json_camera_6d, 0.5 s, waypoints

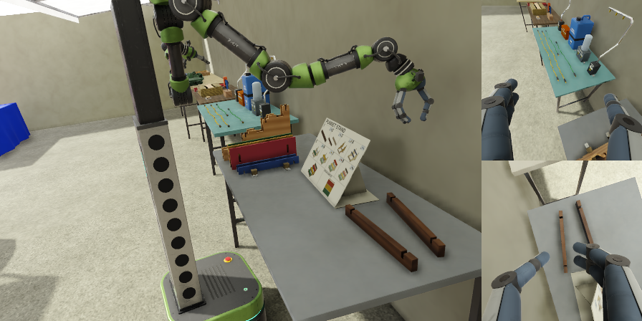R 551 -137 1058, 12 99 1, -99 12 2, 36, tips 0 -27 146, 12 26 147, -12 26 147. L -271 -588 2027, 22 24 95, 98 -5 -21, 126, tips 0 75 145, 12 -74 147, -12 -74 147. Base. Camera 692, -12 -93 -35
{"right": {"position": [0.551, -0.137, 1.058], "rotation": [-0.021, 0.008, -1.000, -0.992, 0.124, 0.022], "gripper": 0.036, "thumb": [0.000, -0.027, 0.146], "index": [0.012, 0.026, 0.147], "middle": [-0.012, 0.026, 0.147]}, "left": {"position": [-0.271, -0.588, 2.027], "rotation": [0.003, -0.970, 0.243, 0.976, -0.050, -0.213], "gripper": 0.126, "thumb": [0.000, 0.075, 0.145], "index": [0.012, -0.074, 0.147], "middle": [-0.012, -0.074, 0.147]}, "base": [0.000, 0.000, 0.000]}

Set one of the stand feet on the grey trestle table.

{"right": {"position": [0.556, -0.136, 1.061], "rotation": [-0.019, 0.007, -1.000, -0.993, 0.120, 0.020], "gripper": 0.036, "thumb": [0.000, -0.027, 0.146], "index": [0.012, 0.026, 0.147], "middle": [-0.012, 0.026, 0.147]}, "left": {"position": [-0.265, -0.589, 2.028], "rotation": [0.007, -0.970, 0.244, 0.976, -0.046, -0.214], "gripper": 0.126, "thumb": [0.000, 0.075, 0.145], "index": [0.012, -0.074, 0.147], "middle": [-0.012, -0.074, 0.147]}, "base": [0.001, 0.000, 0.000]}
